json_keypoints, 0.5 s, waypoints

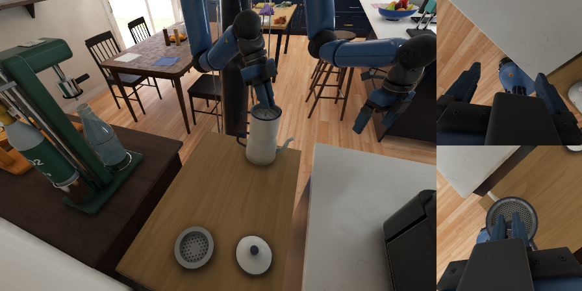R 462 -66 236, 44 18 -88, 40 -92 1, 13. L 573 249 157, 0 0 -100, 0 -100 0, 94. Base. Camera 943 -310 582, -70 11 -70, 22 97 -7
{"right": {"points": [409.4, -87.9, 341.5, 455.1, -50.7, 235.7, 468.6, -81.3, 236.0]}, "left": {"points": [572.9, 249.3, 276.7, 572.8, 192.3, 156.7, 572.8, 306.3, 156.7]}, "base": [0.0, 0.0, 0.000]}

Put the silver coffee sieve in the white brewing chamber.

{"right": {"points": [407.5, -88.2, 286.5, 456.8, -57.1, 181.1, 464.7, -75.5, 181.3]}, "left": {"points": [572.8, 249.7, 277.0, 572.8, 192.7, 157.0, 572.8, 306.7, 157.0]}, "base": [0.5, 0.3, 0.001]}
